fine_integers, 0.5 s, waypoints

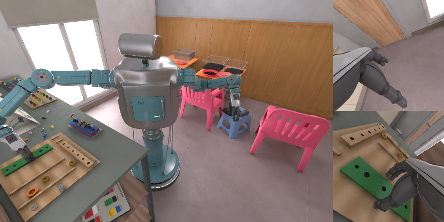R 432 -603 31, 0 0 -100, 60 80 0, 71, tips 15 4 125, 24 89 126, 6 89 125. L 145 540 49, 0 0 -100, -100 0 0, 96, tips 15 12 123, 21 -106 124, 4 -106 125. Base. Camera 1018 97 676, -83 1 -56, 3 100 -1
43217,-60311,3082,-10014,-29747,47,7057,1530,367,12465,2396,8920,12552,644,8927,12511,14471,54016,4930,22213,-22213,0,9600,1518,1199,12309,2120,-10566,12424,410,-10619,12530,0,0,0

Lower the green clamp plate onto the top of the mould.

43231,-60315,2159,-10013,-29768,54,6600,1530,667,12465,2396,8621,12552,646,8499,12594,14468,54027,4958,22212,-22215,1,9600,1518,1199,12309,2120,-10566,12424,410,-10619,12530,4,12,-1
